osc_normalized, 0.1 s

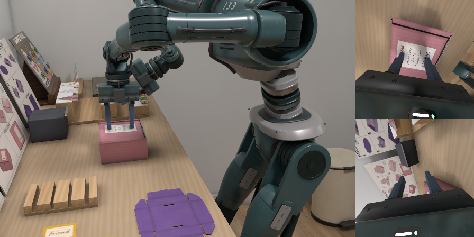R 428 -159 124, 87 2 -50, -50 -1 -87, 52. L 433 -4 71, 4 1 -100, -100 -2 -4, 54. Base. Camera 441 1186 451, -14 -94 -30, -99 16 -5

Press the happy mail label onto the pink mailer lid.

[0.000, 0.000, 0.000, 0.001, -0.005, -0.003, -0.19, 0.000, 0.000, 0.000, 0.000, 0.000, 0.000, 0.02, 0.000, 0.000, 0.000]
